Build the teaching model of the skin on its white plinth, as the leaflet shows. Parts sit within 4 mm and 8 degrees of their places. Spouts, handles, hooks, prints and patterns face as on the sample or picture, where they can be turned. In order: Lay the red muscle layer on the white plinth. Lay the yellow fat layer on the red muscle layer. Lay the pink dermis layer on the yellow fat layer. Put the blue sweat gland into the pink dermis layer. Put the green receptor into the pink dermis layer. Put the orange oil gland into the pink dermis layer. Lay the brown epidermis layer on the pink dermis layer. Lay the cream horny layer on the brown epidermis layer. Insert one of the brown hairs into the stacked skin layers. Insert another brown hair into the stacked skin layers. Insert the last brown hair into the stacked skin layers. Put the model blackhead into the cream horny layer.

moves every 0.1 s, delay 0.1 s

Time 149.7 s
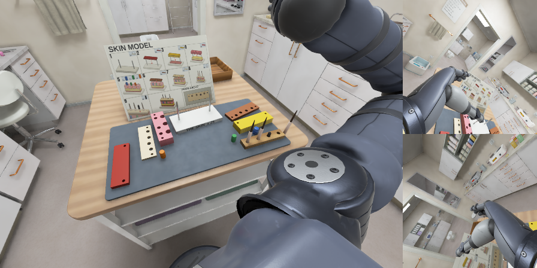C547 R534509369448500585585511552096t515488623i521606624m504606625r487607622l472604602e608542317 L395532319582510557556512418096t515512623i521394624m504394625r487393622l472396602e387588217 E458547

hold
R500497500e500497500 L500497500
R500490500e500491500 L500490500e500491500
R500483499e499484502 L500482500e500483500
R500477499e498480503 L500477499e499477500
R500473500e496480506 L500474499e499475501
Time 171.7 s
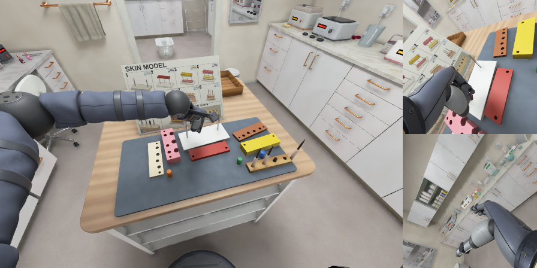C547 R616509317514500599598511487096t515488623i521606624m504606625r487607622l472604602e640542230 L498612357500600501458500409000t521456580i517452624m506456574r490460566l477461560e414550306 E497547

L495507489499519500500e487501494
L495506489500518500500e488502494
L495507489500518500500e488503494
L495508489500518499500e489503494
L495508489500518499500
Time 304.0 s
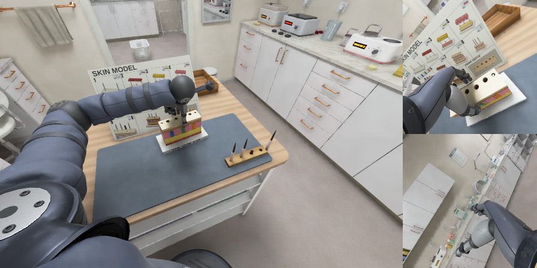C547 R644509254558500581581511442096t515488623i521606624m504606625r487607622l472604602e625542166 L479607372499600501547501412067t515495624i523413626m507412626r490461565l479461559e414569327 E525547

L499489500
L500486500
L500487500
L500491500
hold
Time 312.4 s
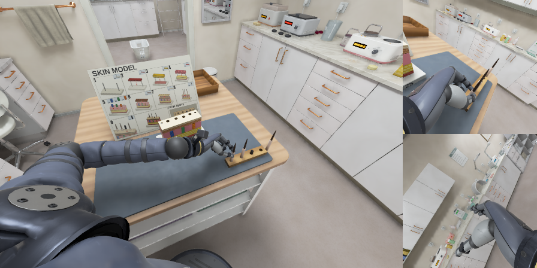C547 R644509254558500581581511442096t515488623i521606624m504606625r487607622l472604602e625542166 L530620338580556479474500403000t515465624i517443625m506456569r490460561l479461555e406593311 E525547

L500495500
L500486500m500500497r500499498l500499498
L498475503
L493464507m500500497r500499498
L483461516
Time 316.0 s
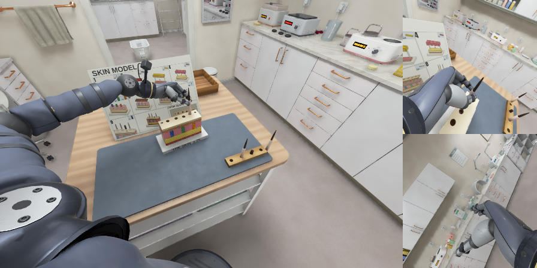C547 R644509254558500581581511442096t515488623i521606624m504606625r487607622l472604602e625542166 L487592380580555477474497404001t516465624i517443625m506455563r490457556l478458551e390563307 E525547

L500505500
L500506500
L500506500
L500505500
L500505500
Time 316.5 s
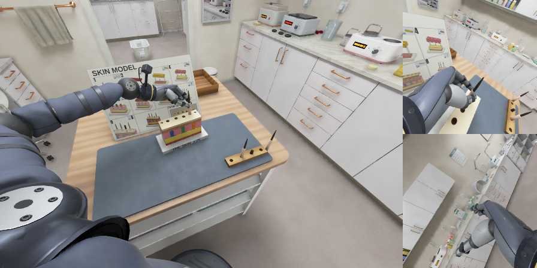C547 R644509254558500581581511442096t515488623i521606624m504606625r487607622l472604602e625542166 L487595380580555477474497403001t516465624i517443625m506455563r490457556l478458551e390564307 E525547

L500505499
L500505499
L500506500
L500506500
L500505500
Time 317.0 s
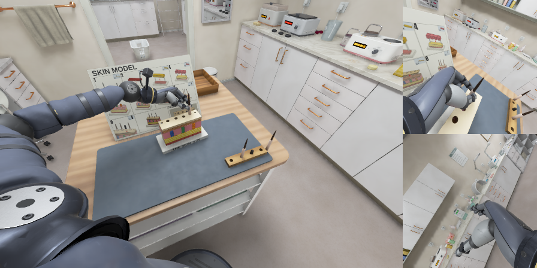C547 R644509254558500581581511442096t515488623i521606624m504606625r487607622l472604602e625542166 L487598380580555477474497404001t516465624i517443625m506455563r490457556l478458551e390565307 E525547

L500505500
L500505500
L500506500
L500506500
L500505500
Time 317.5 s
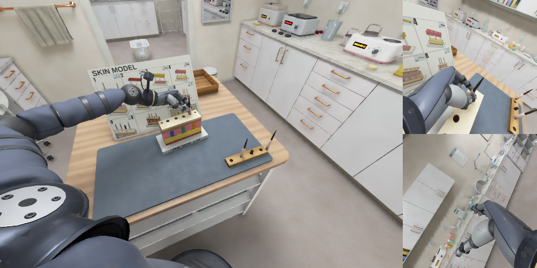C547 R644509254558500581581511442096t515488623i521606624m504606625r487607622l472604602e625542166 L487601380580555477474497403001t516465624i517443625m506455563r490457556l478458551e390566307 E525547

L500505500
L500505500
L500505500
L500504499
hold
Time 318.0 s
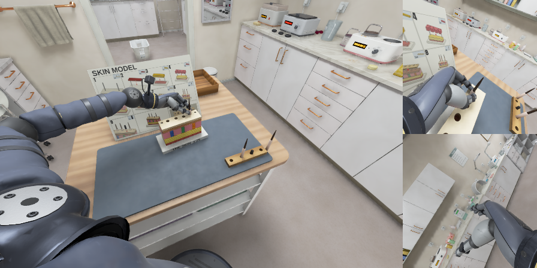C547 R644509254558500581581511442096t515488623i521606624m504606625r487607622l472604602e625542166 L487604380580555477474497404001t516465624i517443625m506455563r490457556l478458551e390567308 E525547

hold
L500500500
hold
Lt501495498i500505498
Lt499500500i500501500
Lt500502500i500498500
Lt500502500i500497500
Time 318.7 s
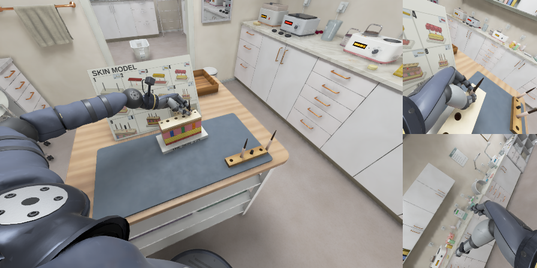C547 R644509254558500581581511442096t515488623i521606624m504606625r487607622l472604602e625542166 L487604380580555477474497403002t516466624i516443625m506455563r490457556l478458551e390567308 E525547

Lt501503500i500496500
Lt500506500i499493500m500500502r500501502l500501501
Lt500504500m500499504r500503503l501503503
Lm500501504r500502506l500501504
Lm500502507r500501504l500501503
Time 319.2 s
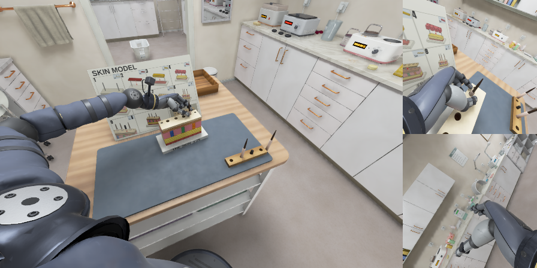C547 R644509254558500581581511442096t515488623i521606624m504606625r487607622l472604602e625542166 L487604380580555477474497404012t515472624i516435625m507455566r490459558l478460553e390567308 E525547

Lt500501500m500501506r500500503l500501506
Lm500499504r500500502
Lm500500502r500500502
Lm500500502r500500502
Lr500500502
Lm500500502r500500502
L496498501t499504501i499496500r500500502
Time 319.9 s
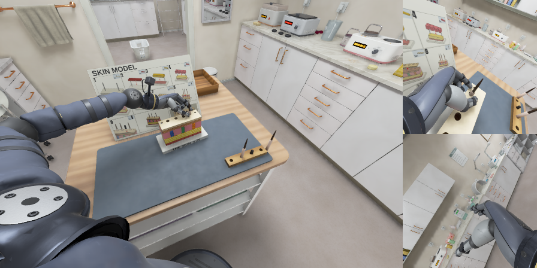C547 R644509254558500581581511442096t515488623i521606624m504606625r487607622l472604602e625542166 L487604380580555477474497404012t515473624i516434626m507456573r490460564l478461559e390567308 E525547

L490493503
L483486505t500503500
L477479507
L479469506
L490457503
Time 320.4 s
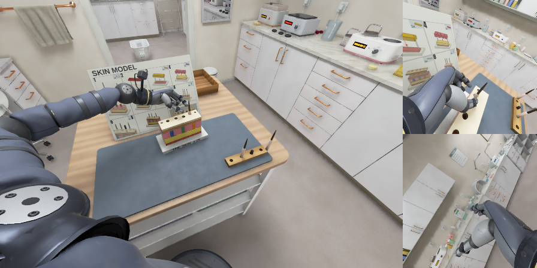C547 R644509254558500581581511442096t515488623i521606624m504606625r487607622l472604602e625542166 L480599382580555477474497403018t515476624i515430626m507456574r490460566l478461559e388565305 E525547

L502456494500501500500
L512465481500502500500
L518483469501502500500
L521505462501503500500
L524520460500503500500
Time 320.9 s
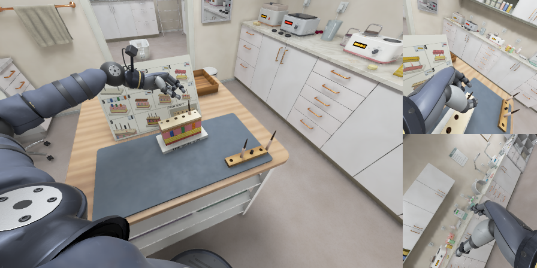C547 R644509254558500581581511442096t515488623i521606624m504606625r487607622l472604602e625542166 L482581375580555476472498404018t515476624i515430626m507456574r490460566l478461559e385559302 E525547

L526524461500503499500
L528525464501504499500
L532525468501504500500
L537526473501503500500
L540526479500503500500
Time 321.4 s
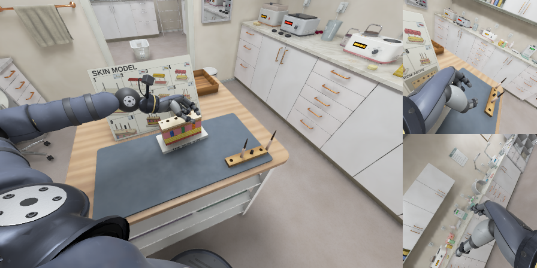C547 R644509254558500581581511442096t515488623i521606624m504606625r487607622l472604602e625542166 L497593355578556472466500406018t515476624i515430626m507456574r490460566l478461559e385561301 E525547

L543527485500504500500e525524525
L544527491500504501500
L544525495500503501500
L542523496500502500500
L535519498501502500500
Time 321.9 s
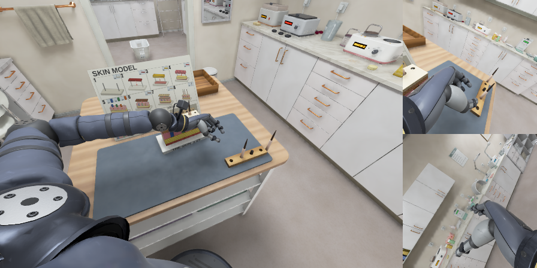C547 R644509254558500581581511442096t515488623i521606624m504606625r487607622l472604602e625542166 L521608347576556466460499408018t515476624i515430626m507456574r490460566l478461559e399575314 E525547

L525514499
L514508499500501500500
L505502500
hold
hold
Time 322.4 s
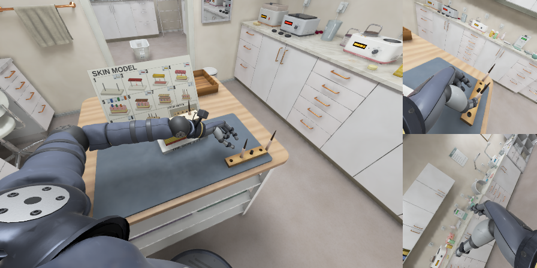C547 R644509254558500581581511442096t515488623i521606624m504606625r487607622l472604602e625542166 L533614347575556464457499410018t515476624i515430626m507456574r490460566l478461559e409584319 E525547

L500500500
L503502498
L508506496
L514509493501500500500
L518513492
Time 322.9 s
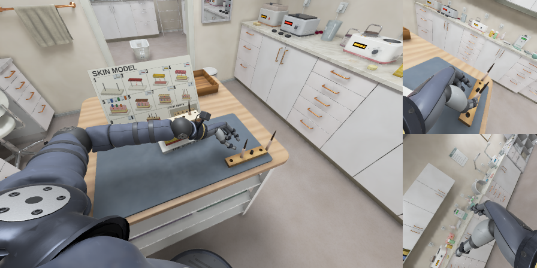C547 R644509254558500581581511442096t515488623i521606624m504606625r487607622l472604602e625542166 L535616346575556464457500410018t515476624i515430626m507456574r490460566l478461559e410586319 E525547

L517512492
L512509494
L507505497
hold
hold
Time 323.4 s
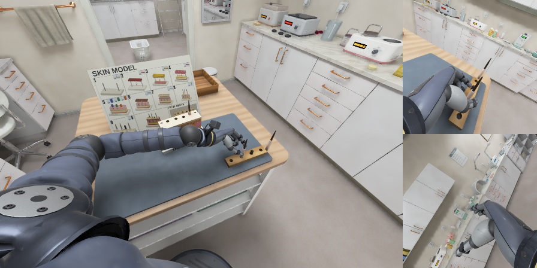C547 R644509254558500581581511442096t515488623i521606624m504606625r487607622l472604602e625542166 L542621343575556465457500410018t515476624i515430626m507456574r490460566l478461559e417593318 E525547

hold
Lt500495500i500506500
hold
Li501506500
Lt500496500i501506500
Lt500496500i501506500
Li500506500
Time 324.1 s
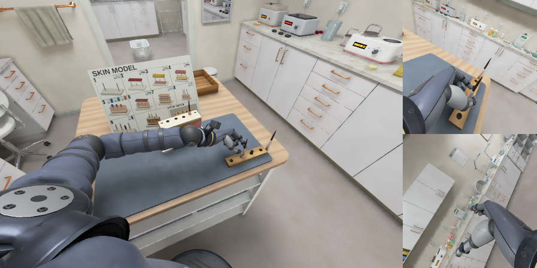C547 R644509254558500581581511442096t515488623i521606624m504606625r487607622l472604602e625542166 L542621343575556465457500410009t515471624i516437626m507456574r490460566l478461559e417593318 E525547

Lt500497500i501506500
Lt500496500i501506500
Li501506500
Lt500497499i500505498
Lt500493497i501509496m500500497r500500498l501499498
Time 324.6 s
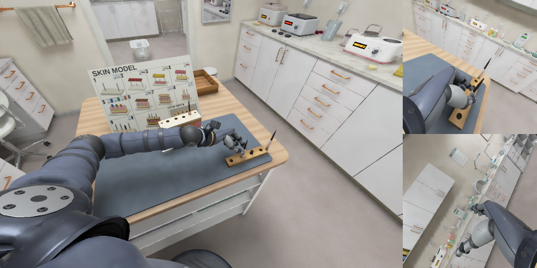C547 R644509254558500581581511442096t515488623i521606624m504606625r487607622l472604602e625542166 L542621343575556465457500410003t515468625i516443627m507456574r490460566l478461559e417593318 E525547

Lt501488496i502511495r500500497
Lm500500497l501499497
Li502511496m500500497r500500497
Lm500500497r500500497l500500498
Lm500500497l500500498
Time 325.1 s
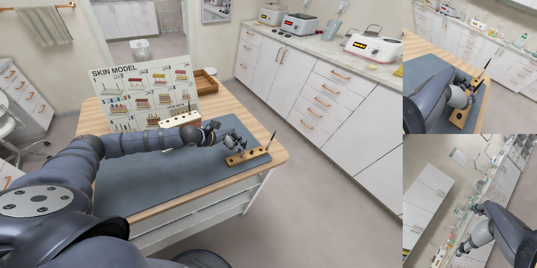C547 R644509254558500581581511442096t515488623i521606624m504606625r487607622l472604602e625542166 L542621343575556465457500410001t515467624i517445626m507456571r490460563l479460557e417593318 E525547

Lm500500497r500500497l500500498
L500496499
L500488500m500500497r500499497l500499498e499494504
L496482500e495489504
L490480500t502488497m500500497r500499498l500499498e489486502
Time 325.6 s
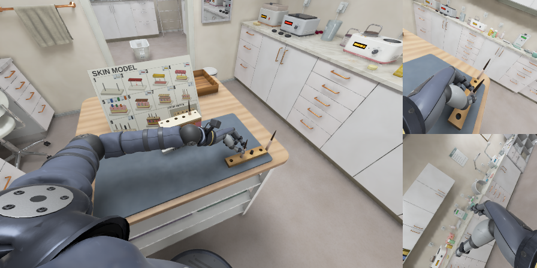C547 R644509254558500581581511442096t515488623i521606624m504606625r487607622l472604602e625542166 L542619342575556465457500410001t515467624i517445625m507456567r490460559l479460554e417592319 E525547

L478479500e479481497
L463481500m500499498r499499498l500499498e466472491
L453481500
L449482500
L450481502499500500500
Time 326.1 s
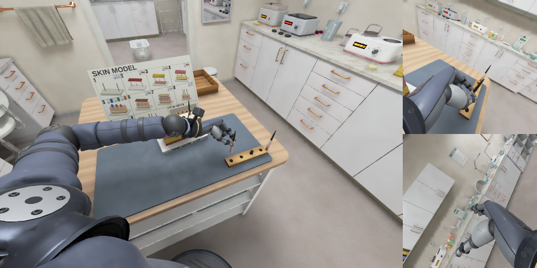C547 R644509254558500581581511442096t515488623i521606624m504606625r487607622l472604602e625542166 L527608342575556465458501409002t515467624i517445626m507455563r490458556l478458551e402580316 E525547

L451480505
L453481511
L455481517
L457480523
L460480528
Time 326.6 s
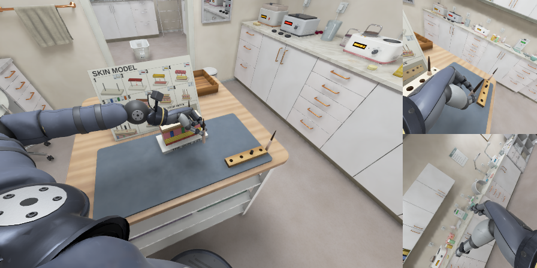C547 R644509254558500581581511442096t515488623i521606624m504606625r487607622l472604602e625542166 L500597347575556465458500409002t515467624i517445626m507455563r490458556l478458551e385561301 E525547

L464479532
L467480536
L469483537
L471487536
L477496527
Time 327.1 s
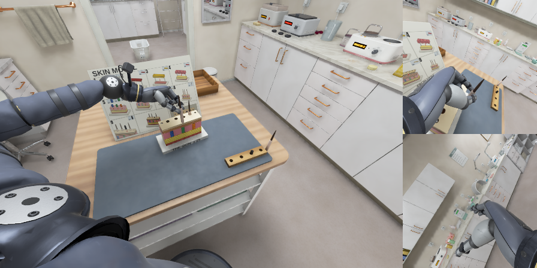C547 R644509254558500581581511442096t515488623i521606624m504606625r487607622l472604602e625542166 L480587365575556465458500409002t515467624i517445626m507455563r490458556l478458551e382557298 E525547

L488509514
L496512505
L499507501
hold
hold
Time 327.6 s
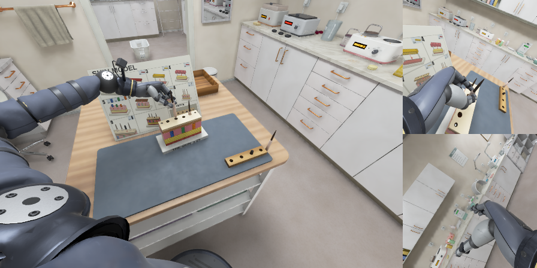C547 R644509254558500581581511442096t515488623i521606624m504606625r487607622l472604602e625542166 L473588372575556465457500410002t515467624i517445626m507455563r490458556l478458551e384560300 E525547

hold
hold
L501501501499499500500
L501501501498500500500t503488496i501511496r500499500
L501501502498500500500
L501501502498500500500
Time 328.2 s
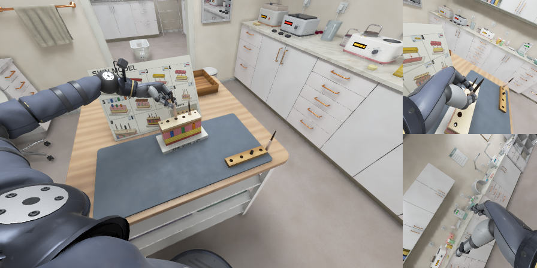C547 R644509254558500581581511442096t515488623i521606624m504606625r487607622l472604602e625542166 L473589373575555464458498409002t516467624i516445626m507455563r490458556l478458551e384560301 E525547

L501502501497500501500
L500502501
L500503501
L500503500t501489497
L500503500
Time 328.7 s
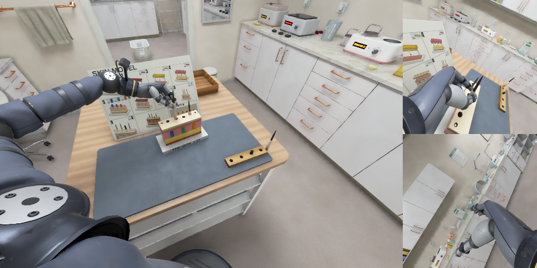C547 R644509254558500581581511442096t515488623i521606624m504606625r487607622l472604602e625542166 L474590373575555462458495409001t517466624i516444626m507455563r490457556l478458551e385561302 E525547

L500503500
L500503500
L500503500
L500505500
L500507500
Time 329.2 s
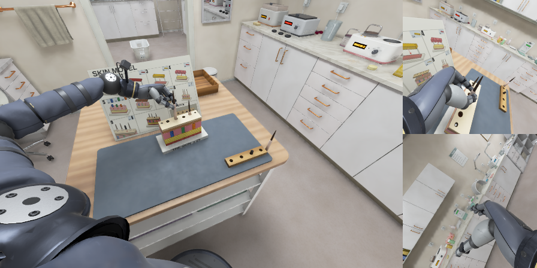C547 R644509254558500581581511442096t515488623i521606624m504606625r487607622l472604602e625542166 L474591374575555463458495409002t517467624i516444626m507455563r490457556l478458551e385561302 E525547

L500500500500500500500t499489497
hold
hold
hold
hold
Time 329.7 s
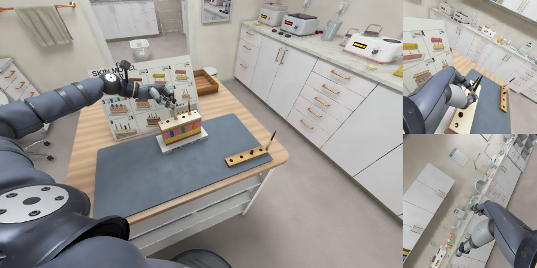C547 R644509254558500581581511442096t515488623i521606624m504606625r487607622l472604602e625542166 L474591374575555463458496409002t518467624i516445626m507455563r490457556l478458551e385561302 E525547

Lt498489496
hold
L500497499
L500492499
L500491500
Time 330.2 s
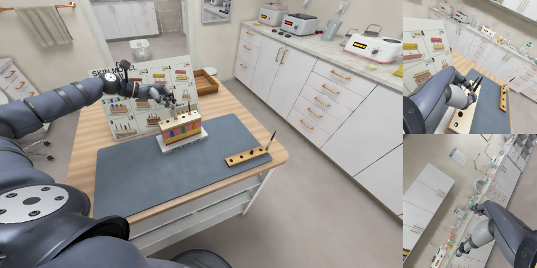C547 R644509254558500581581511442096t515488623i521606624m504606625r487607622l472604602e625542166 L474591373575555463458495409002t517467624i516445626m507455563r490457556l478458551e385561302 E525547

hold
hold
hold
L500500500
hold
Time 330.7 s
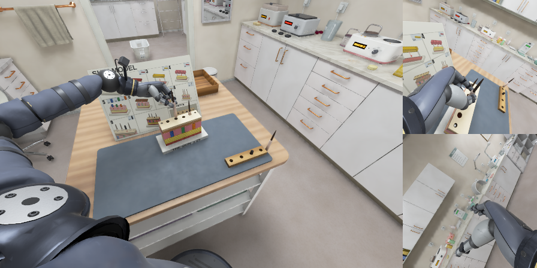C547 R644509254558500581581511442096t515488623i521606624m504606625r487607622l472604602e625542166 L473589373575555463458495409002t515467624i516445626m507455563r490457556l478458551e385561302 E525547

L500501500501500500500
L499501500502500500500
L499502499502500500500
L500503499
L500504500
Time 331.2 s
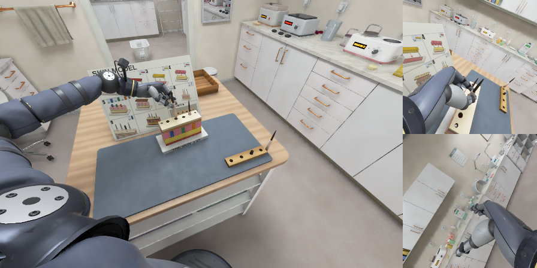C547 R644509254558500581581511442096t515488623i521606624m504606625r487607622l472604602e625542166 L473590373575556464458498409002t515467624i516444626m507455563r490457556l478458551e385560301 E525547

L500503500
L500503500
hold
L500503500
L500504500
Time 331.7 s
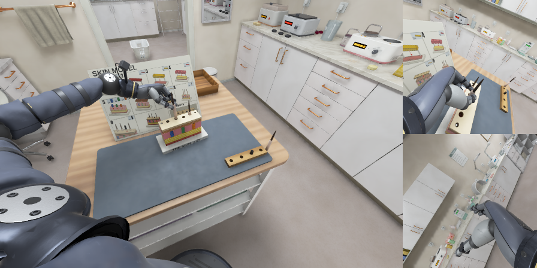C547 R644509254558500581581511442096t515488623i521606624m504606625r487607622l472604602e625542166 L473591373575556464458498409002t515467624i516444626m507455563r490457556l478458551e385561301 E525547

L501505500
L500505500
L500506500
L500506500
L500505500
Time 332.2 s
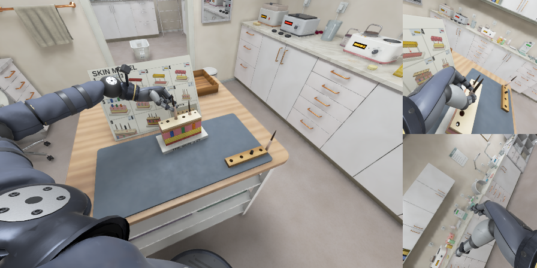C547 R644509254558500581581511442096t515488623i521606624m504606625r487607622l472604602e625542166 L473594373575555464458498409002t515467624i516444626m507455563r490457556l478458551e385561301 E525547

L500505500t502489497
L500506500
L500506500
L500505500
L500505499
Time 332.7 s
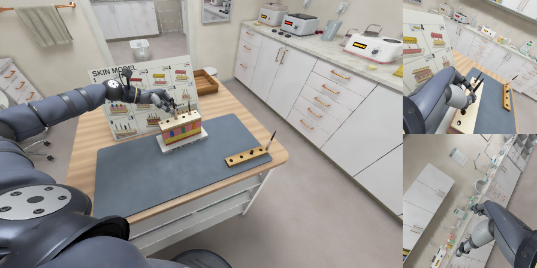C547 R644509254558500581581511442096t515488623i521606624m504606625r487607622l472604602e625542166 L473597373575556464458498409002t515467624i516445626m507455563r490457556l478458551e385562302 E525547

L500505499
L500505500
L500505501
L500506500
L500506500
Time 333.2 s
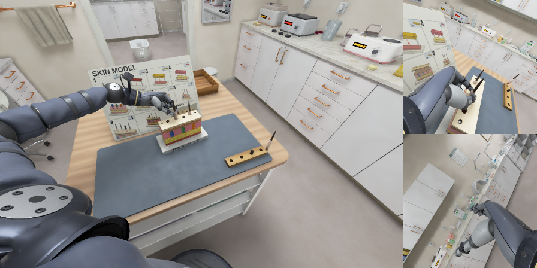C547 R644509254558500581581511442096t515488623i521606624m504606625r487607622l472604602e625542166 L473600373575555464458498409002t515467624i516445626m507455563r490457556l478458551e385563302 E525547

L500505500
L500505499
L500506499
L500506500
L500505500
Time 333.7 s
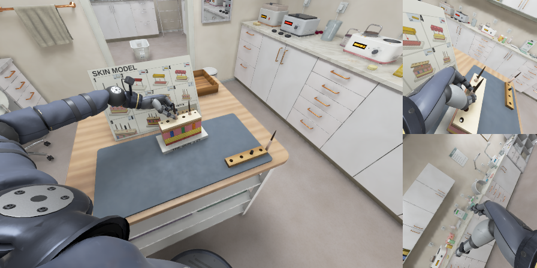C547 R644509254558500581581511442096t515488623i521606624m504606625r487607622l472604602e625542166 L473603373575556464458498409002t515467624i516445626m507455563r490457556l478458551e386564302 E525547

L500504500
hold
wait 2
Lt501493498i501507498
Lt500499500i500501500
Lt500501500i500499500
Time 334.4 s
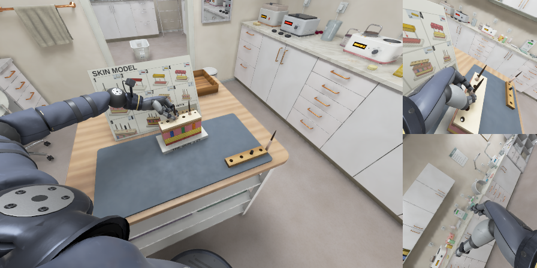C547 R644509254558500581581511442096t515488623i521606624m504606625r487607622l472604602e625542166 L473605373575555464458498409002t515467624i516444626m507455563r490457556l478458551e386565302 E525547

Lt500503500i500498500
Lt500504500i500497500
Lt500506500i499491499m500500502r500501501l500501501
Lm500499504r500501502
Lt500501500m500501506r500502506l501502505
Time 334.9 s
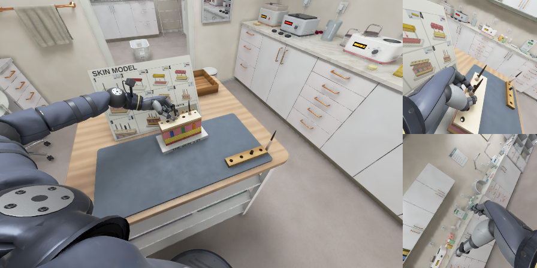C547 R644509254558500581581511442096t515488623i521606624m504606625r487607622l472604602e625542166 L473605373575555464458498409008t515471624i516440626m507455563r490457556l478458551e386565302 E525547

Lm500503506r500501504l501501504
Lt500499500m500502505l501501506
Lm499500505r500500505
Ll500501504
Lm500500502l500500502
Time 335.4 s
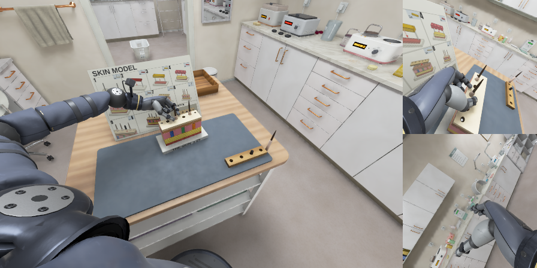C547 R644509254558500581581511442096t515488623i521606624m504606625r487607622l472604602e625542166 L473605373575555464458498409012t515473624i515434625m507457571r490459561l479460556e386565302 E525547

Lm500500501r500500502l500500501
Lm500500501
hold
hold
hold
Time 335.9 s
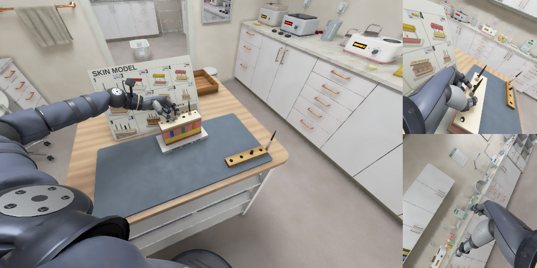C547 R644509254558500581581511442096t515488623i521606624m504606625r487607622l472604602e625542166 L473605373575556464458498409012t515473624i515433625m506457574r490460566l478461559e386565302 E525547

L493495503t500504500i500497500
L486489507
L480481510i500497500
L479472510
L487460506
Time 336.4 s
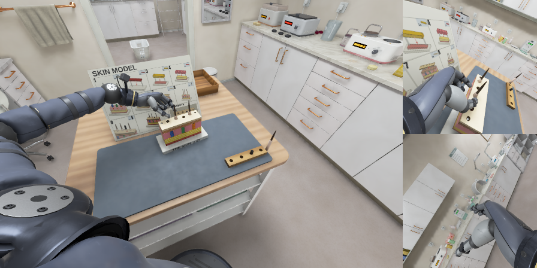C547 R644509254558500581581511442096t515488623i521606624m504606625r487607622l472604602e625542166 L468600376575556464458498409017t515476624i515431625m506456574r490460566l478461559e385563301 E525547

L499452501
L516456495500497500500
L531467490500493500500
L543486486500491500500
L548501484500490500500
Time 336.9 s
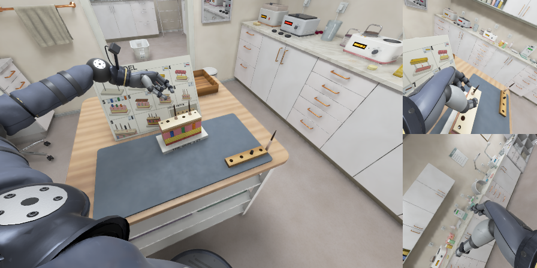C547 R644509254558500581581511442096t515488623i521606624m504606625r487607622l472604602e625542166 L469580376576556467461498408018t515477624i515430625m506456574r490460566l478461559e384559300 E525547

L549508484500490500500
L548508485501490499500
L547508485501490499500e514507517
L545507485500491500500
L546507485500490500500
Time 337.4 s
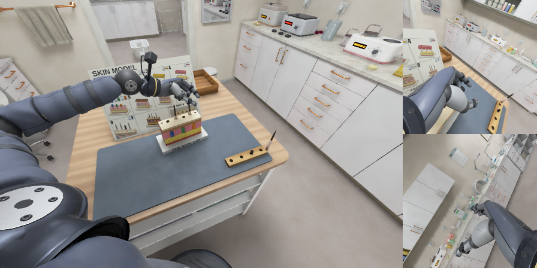C547 R644510254558500581581511442096t515488623i521606624m504606625r487607622l472604602e625542166 L498582368581556483480498402018t515477624i515430625m506456574r490460566l478461559e388562306 E525547

L549509485500489500500
L551508485501489500500
L551508485501488500500
L551508484501488500500e556531527
L551508484500489500500e562527524
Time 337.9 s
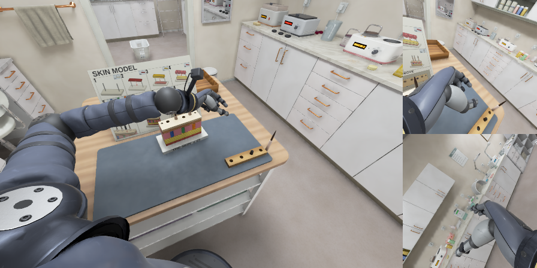C547 R644510254558500581581511442096t515488623i521606624m504606625r487607622l472604602e625542165 L525586360583556499499499400018t515477624i515430625m506456574r490460566l478461559e408576321 E525547

L551509484501489499500e565526518
L550513484501489500500e566525511
L545520486500490500500e560524503
L537529488500492500500e547524495
L527537490500494500500e532523490
